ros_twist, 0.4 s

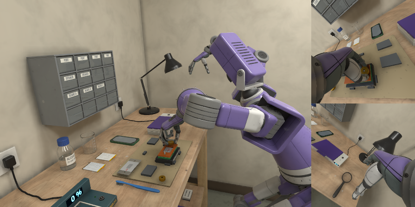R 377 -423 313, 0 0 -100, 100 0 0, 96, tips 15 -12 123, 21 106 124, 4 106 125, -13 107 122. L 464 130 66, -1 0 -100, -97 -24 0, 23, tips 15 -28 124, 24 -65 126, 6 -66 125, -10 -41 58. Base. Camera 248 986 497, 30 -92 -26, -96 -29 -8

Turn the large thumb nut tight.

right_twist: {linear: {x: 0.000, y: 0.000, z: 0.000}, angular: {x: 0.00, y: 0.00, z: 0.00}}
right_gripper: {position: 0.096}
right_thumb: {thumb_x: 0.000, thumb_y: 0.000, thumb_z: 0.000}
right_index: {index_x: 0.000, index_y: 0.000, index_z: 0.000}
right_middle: {middle_x: 0.000, middle_y: 0.000, middle_z: 0.000}
right_ring: {ring_x: 0.000, ring_y: 0.000, ring_z: 0.000}
left_twist: {linear: {x: -0.001, y: 0.000, z: 0.000}, angular: {x: -0.01, y: 0.00, z: -1.92}}
left_gripper: {position: 0.008}
left_thumb: {thumb_x: 0.000, thumb_y: 0.000, thumb_z: 0.000}
left_index: {index_x: 0.000, index_y: 0.000, index_z: 0.000}
left_middle: {middle_x: 0.000, middle_y: 0.000, middle_z: 0.000}
left_ring: {ring_x: 0.000, ring_y: -0.002, ring_z: -0.003}
cmd_vel: {linear: {x: 0.000, y: 0.000}, angular: {z: 0.000}}
